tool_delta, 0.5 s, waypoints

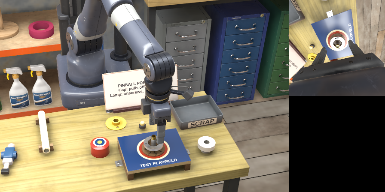R 51 924 1061, 0 100 1, 25 1 -97, 74. Camera 1036, 1 60 80, 100 -2 0

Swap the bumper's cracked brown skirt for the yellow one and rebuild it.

R493500541500500500500
